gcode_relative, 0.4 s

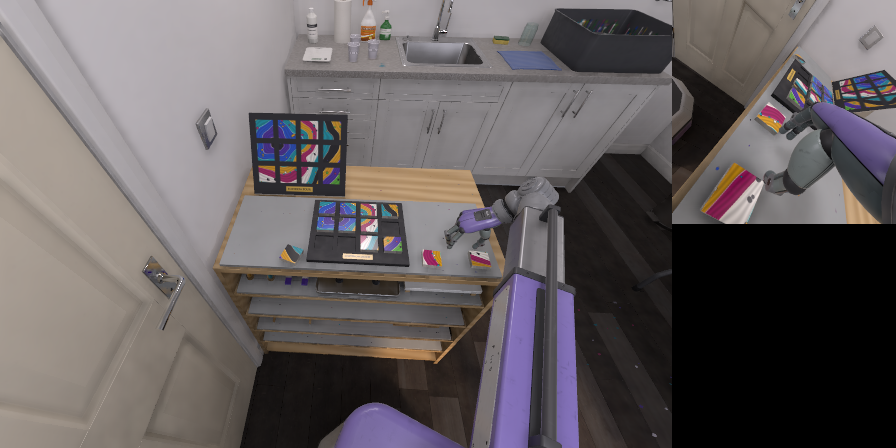R 643 97 70, 0 1 -100, -35 94 1, 59, tips 15 10 122, 24 85 123, 7 84 123, -9 31 78, -18 32 70. Base. Camera 26 206 751, 58 29 -76, 45 -90 0

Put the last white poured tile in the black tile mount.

G91 G1 X4.3 Y-48.1 Z-10.6 A-0.2 B0.1 C-0.6 S58.8
